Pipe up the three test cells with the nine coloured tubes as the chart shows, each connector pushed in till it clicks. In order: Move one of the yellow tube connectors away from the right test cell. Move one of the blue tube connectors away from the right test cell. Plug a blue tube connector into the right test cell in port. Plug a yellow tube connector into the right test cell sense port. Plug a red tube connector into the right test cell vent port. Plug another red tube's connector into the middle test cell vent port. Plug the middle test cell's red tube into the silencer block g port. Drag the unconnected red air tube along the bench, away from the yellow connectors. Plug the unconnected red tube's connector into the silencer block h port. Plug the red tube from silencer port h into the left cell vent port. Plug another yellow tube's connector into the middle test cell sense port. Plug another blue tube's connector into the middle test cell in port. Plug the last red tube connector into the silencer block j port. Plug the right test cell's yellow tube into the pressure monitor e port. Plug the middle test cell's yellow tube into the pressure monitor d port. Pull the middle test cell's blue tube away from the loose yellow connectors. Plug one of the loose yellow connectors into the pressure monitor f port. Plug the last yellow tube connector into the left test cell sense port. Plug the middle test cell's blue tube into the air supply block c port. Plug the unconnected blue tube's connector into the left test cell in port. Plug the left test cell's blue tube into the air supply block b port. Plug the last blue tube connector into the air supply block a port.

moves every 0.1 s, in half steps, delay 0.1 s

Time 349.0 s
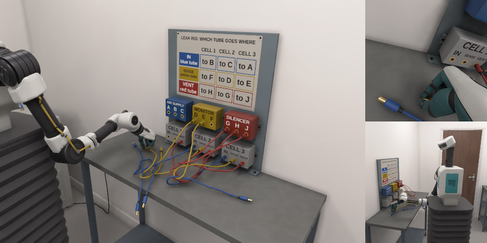C521 R456656567486596524586500550013t515526625i515564625m507544572r490541564l479540557e396617477

R498502498500500500500t500498500i499517497r500500502l500500502
Ri499510498m500500502l500500502
Rt501509499i501494501m500500501l500500501
Rt501517496i502482500m500500497r500500497l500500498
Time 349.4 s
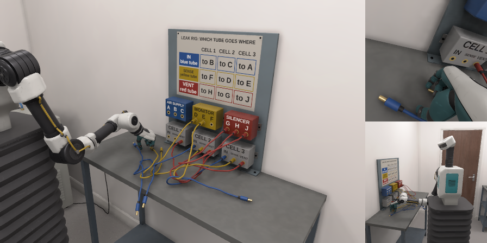C521 R456656567486596524586500550024t515523624i514581622m507544574r490541566l479539559e396617477

Rt502523494i503475498l501500497
Rt501517495
Rt500505499i501492499m500500497r500500497l501501498
Rt498481505i498511504m500499503r500500502l500500502
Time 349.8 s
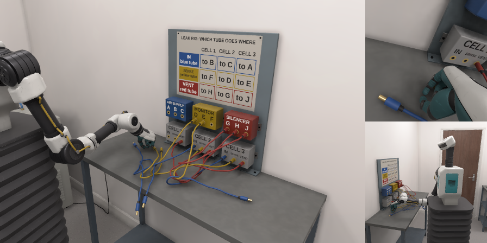C521 R456657567486596524586501550000t517544619i517557621m507544570r490541563l479539557e396617477

Ri498512504r500499503l500500502
Ri498511503r500499504
Rt499490501i499507501m499501502r500500502l500500502
Rt499493501i499506501
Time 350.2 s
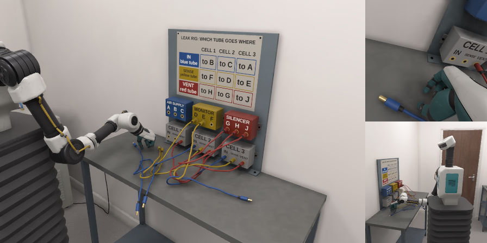C521 R456656567486596524586500550013t516527624i516567625m507543573r490540565l479540558e396617477

Rt499494501
Rt499495501
R496484501i499503500
R495456505
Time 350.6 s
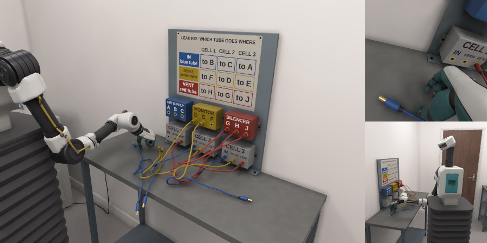C521 R456656567486596524586500550020t515522625i515571626m506544574r490540566l479539560e396617477

R492436515t500501500i500499500
R487438522t500503500i500497500
R486458518t500504500
R493478509
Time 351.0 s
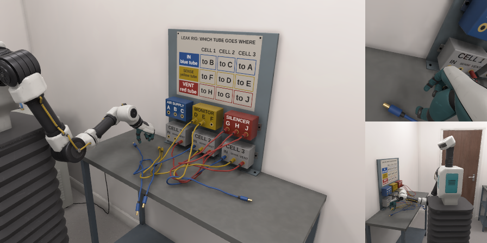C521 R455645570486596524586500550020t515522625i515571626m506544574r490540566l479539560e396616481

R498492502
hold
hold
hold
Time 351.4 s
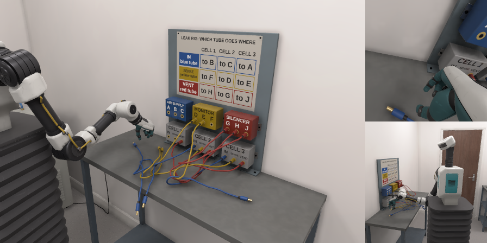C521 R455644571486596524586500550017t515524625i515570626m506544574r490540566l479539560e396616482

Rt500495501i500506501
Rt500484501i499518501
Rt500473500i500525500
Rt501472498i501525498
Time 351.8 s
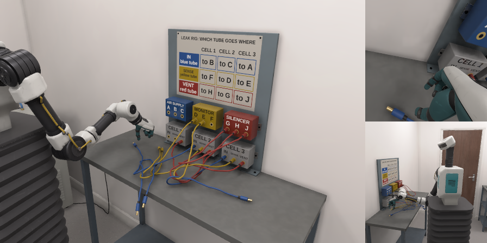C521 R455644571486596524586500550040t515510626i514587627m506544574r490540566l479539560e396616482

Rt501480497i501517497
Rt500488497i500511497
hold
hold
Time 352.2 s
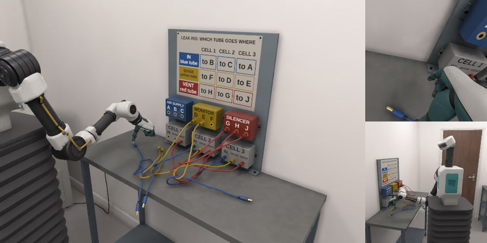C521 R455644571486596524586500550070t515489623i515605624m506544574r490540566l479539560e396616482

Rt500499500
hold
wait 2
R516498482502510500500t500508502i500492502
R534498465506522501500t500516500i500482497
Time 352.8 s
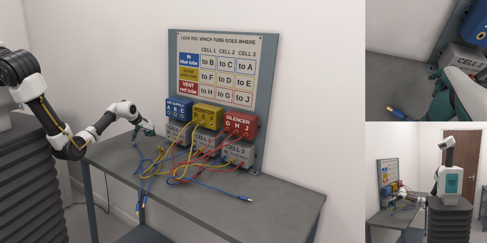C521 R456644570486596524587500548070t515489623i515604624m506544574r490540566l479539560e397616481

R550500451508530501500t500516499i500483497
R553500446508534501500t500511495i500486489
R557500442508536501500t500509490i501488486
R555500444510536503500t501511485i501489488
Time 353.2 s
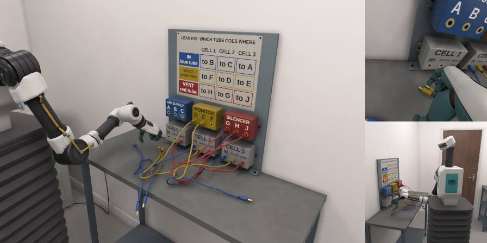C521 R467644559492594533596499527040t515508619i515581614m506544574r490540566l479539560e403616471

R551502446510534503500t501511487i501490493
R546504453508530501500t501512492i501491498
R532516467506524501500t501510497i501495500
R518526481504516501500t501510499i501495500
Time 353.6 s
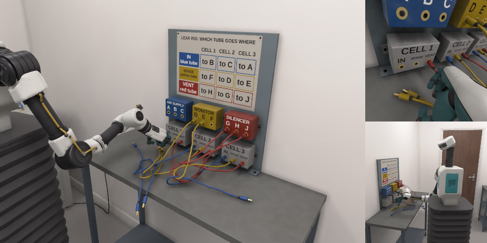C521 R477646550498592540600500506019t517522607i517569608m506544574r490540566l479539560e408614463

R505520493t500502500i500499500
Rt500499499i501495498m500500498r500500499l500500499
R498498500t500499500i500497500m501500500r499500500l500499500
Rt500502500
